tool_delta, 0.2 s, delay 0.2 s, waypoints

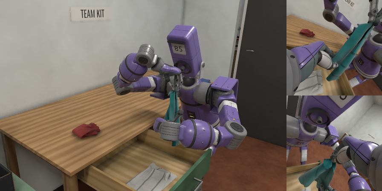R 156 368 1102, 25 97 7, 94 -25 23, 0, tips 11 42 124, 21 49 125, 3 53 127, -13 47 122. L 142 537 1039, 54 51 67, 78 0 -63, 1, tips 15 -38 125, 21 -55 126, 4 -53 126, -12 -53 122. Base. Camera 1491, 1 35 94, 100 -3 0

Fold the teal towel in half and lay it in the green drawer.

R500500500500500501500t509536481i498482490m502486493r500501500 L500500500500500500499t500490499i500509499m500507499r500506499 B500500500
